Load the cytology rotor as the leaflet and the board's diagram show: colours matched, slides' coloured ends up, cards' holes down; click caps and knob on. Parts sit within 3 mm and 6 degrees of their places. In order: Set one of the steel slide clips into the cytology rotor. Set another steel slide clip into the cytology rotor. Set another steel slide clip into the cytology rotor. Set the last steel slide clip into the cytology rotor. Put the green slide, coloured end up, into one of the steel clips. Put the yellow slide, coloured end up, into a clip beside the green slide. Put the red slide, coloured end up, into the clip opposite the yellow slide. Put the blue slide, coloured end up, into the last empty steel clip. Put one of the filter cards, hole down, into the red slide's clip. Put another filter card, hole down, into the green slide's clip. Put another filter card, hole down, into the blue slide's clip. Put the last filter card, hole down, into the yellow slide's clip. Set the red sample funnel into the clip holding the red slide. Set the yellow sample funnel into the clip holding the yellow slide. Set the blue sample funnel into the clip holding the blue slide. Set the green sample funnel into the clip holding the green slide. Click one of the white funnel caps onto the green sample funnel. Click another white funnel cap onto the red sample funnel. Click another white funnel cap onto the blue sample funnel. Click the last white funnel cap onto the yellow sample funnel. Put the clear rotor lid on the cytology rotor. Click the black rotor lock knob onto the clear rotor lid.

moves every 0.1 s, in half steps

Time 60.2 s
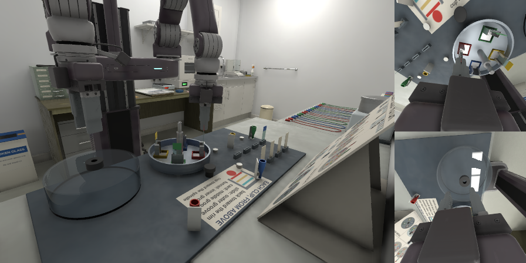C521 R444535344500600499421501562043e426417374 L507547388500600499400500499000e492432423

hold
hold
L499512502
L499524502
L499530504
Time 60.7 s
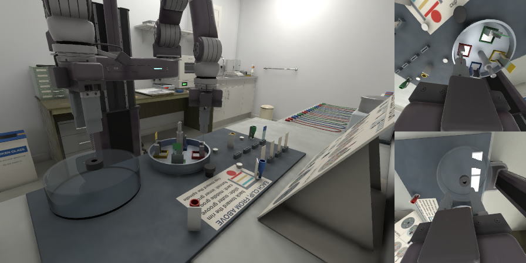C521 R444535344500600499421501562043e426417374 L507551388500600500400500499000e493434422

L500530503
L499524502
L499518502
L500508503
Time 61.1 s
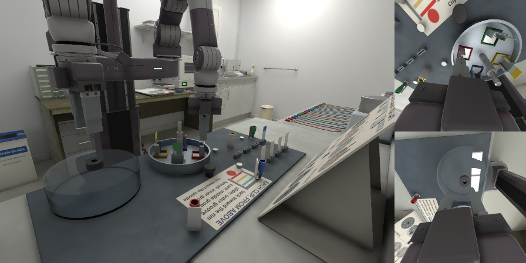C521 R444535344500600499421501562043e426417374 L507556388500600500400500499000e493438420

L500502503
hold
hold
L499498502498500499513
hold
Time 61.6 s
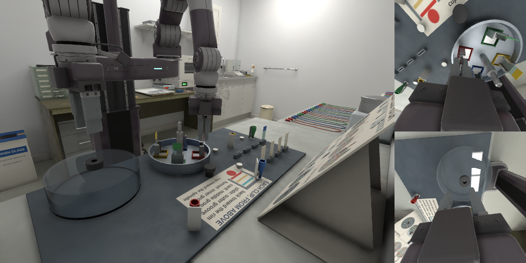C521 R444535344500600499421501562043e426417374 L507556388500600499400500499013e493438420

hold
hold
L500484503
L502460504500502500500
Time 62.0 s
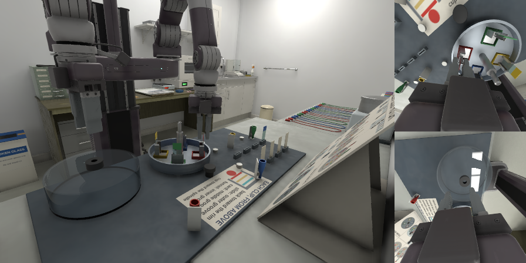C521 R444535344500600499421501562043e426417374 L507554388500600499400500500013e493437420

L523446516500508500500
L557450538500520500500
L587468554502530501500
L602486563502536501500
